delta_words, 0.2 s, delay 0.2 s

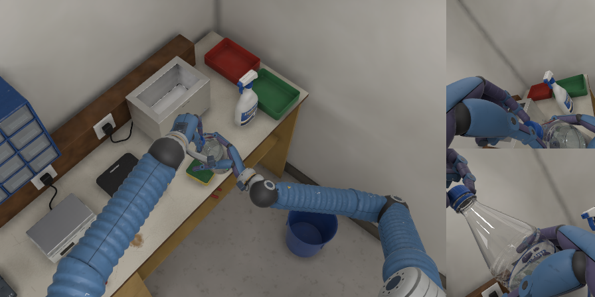R -68 1206 685, -97 15 17, 12 -31 94, 80, tips 13 -3 146, 22 96 142, 5 88 143, -11 93 138. L -62 1065 657, 21 94 27, -8 29 -95, 20, tips 16 -13 144, 15 -61 142, 6 -35 79, -9 -31 70. Camera 2272, 0 86 51, 100 -1 0

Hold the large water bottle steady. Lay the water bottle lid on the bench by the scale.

R right 1 up 1 tipright 1 close 15t502525503i501483502m500490498r500494499 L right 0 tipnear 3 ccw 13 tipright 4 close 17t499490500i500507498m501500495r500499494
